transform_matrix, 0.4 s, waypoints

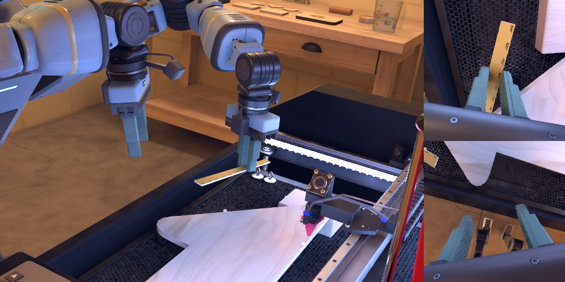R 485 86 977, 13 11 -99, 46 -89 -3, 58. L 566 363 866, 1 0 -100, 96 -29 1, 17. Camera 1068 -681 1386, -46 80 -38, 85 52 9
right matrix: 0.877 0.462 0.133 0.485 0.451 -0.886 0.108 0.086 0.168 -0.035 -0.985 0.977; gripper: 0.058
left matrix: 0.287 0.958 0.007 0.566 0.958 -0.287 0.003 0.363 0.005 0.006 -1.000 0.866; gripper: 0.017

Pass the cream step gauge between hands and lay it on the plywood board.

right matrix: 0.712 0.679 0.176 0.479 0.652 -0.733 0.192 0.137 0.260 -0.022 -0.965 0.946; gripper: 0.050
left matrix: 0.526 0.850 0.005 0.561 0.850 -0.526 -0.006 0.303 -0.003 0.008 -1.000 0.874; gripper: 0.000
